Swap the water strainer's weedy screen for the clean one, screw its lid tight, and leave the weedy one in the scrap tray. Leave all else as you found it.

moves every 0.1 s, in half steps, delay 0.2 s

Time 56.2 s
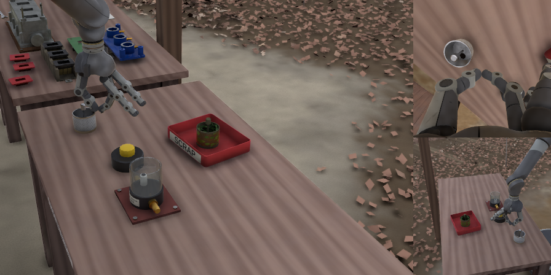C531 R427680600500600500598500480001t500486675i530625657m500510677r470621660e379552538

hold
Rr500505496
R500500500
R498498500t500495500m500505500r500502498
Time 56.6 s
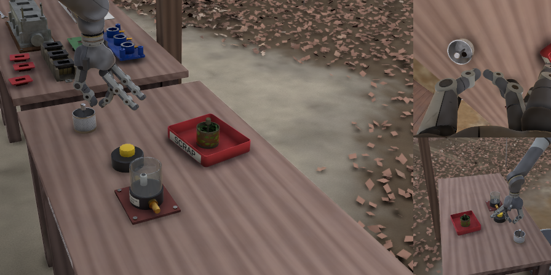C531 R427677600500600500598500480004t500485675i530625657m500512678r470622660e378549536

R487500509t500488500m500513500
R473500518
R460502529
R453502535
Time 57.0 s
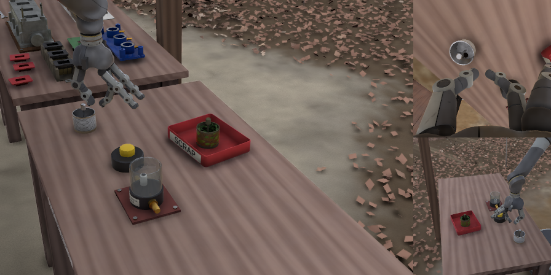C531 R425677601500600500598500480018t500479676i530625657m500520678r470625657e378549537

R453506535m500501500
R460512529
R475520516
R491528507
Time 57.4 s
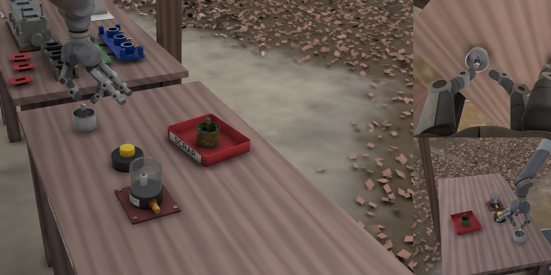C531 R415678609500600500598500480028t500473676i530625657m500525678r470625657e372551540

R500528502
R500524500
R500514498
hold
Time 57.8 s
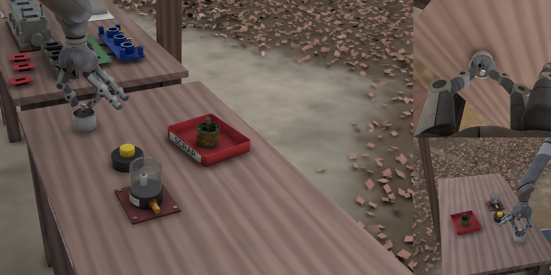C531 R413684610500600500598500480029t500473676i530625657m500525678r470625657e371554543

hold
hold
R500502500t500508500m500492500
R500504500t500501500m500498500
Rt500505498i500498502m500491497r500497503
